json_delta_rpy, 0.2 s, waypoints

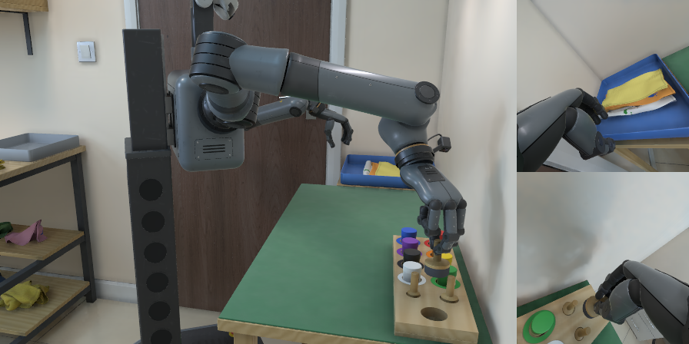R 332 -665 893, -1 -6 -100, 0 -100 6, 5, tips 17 35 123, 24 54 124, 6 58 124, -13 41 59. L 571 244 876, 17 -1 -99, -99 4 -17, 37, tips 17 -20 124, 26 -73 125, 6 -73 125, -15 -73 121. Base. Camera -157 -1297 1220, 26 93 -26, 96 -27 -1

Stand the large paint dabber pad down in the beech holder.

{"right": {"position": {"x": -15.9, "y": -23.6, "z": -4.2}, "rotation": {"roll": 0.2, "pitch": 0.0, "yaw": 0.6}, "grip": 0.00, "thumb": {"thumb_x": 0.1, "thumb_y": 3.3, "thumb_z": -0.9}, "index": {"index_x": 0.0, "index_y": -1.2, "index_z": -0.5}, "middle": {"middle_x": 0.0, "middle_y": -2.2, "middle_z": -1.0}, "ring": {"ring_x": -0.1, "ring_y": 0.0, "ring_z": 0.1}}, "left": {"position": {"x": 0.1, "y": -0.3, "z": 0.2}, "rotation": {"roll": 0.1, "pitch": 0.0, "yaw": -0.4}, "thumb": {"thumb_x": 0.1, "thumb_y": 0.2, "thumb_z": 0.0}, "index": {"index_x": 0.3, "index_y": 0.0, "index_z": 0.0}, "middle": {"middle_x": 0.0, "middle_y": -0.1, "middle_z": 0.0}, "ring": {"ring_x": -0.4, "ring_y": 0.0, "ring_z": 0.0}}, "base": {"forward": 0.0, "left": 0.0, "turn_left": 0.1}}
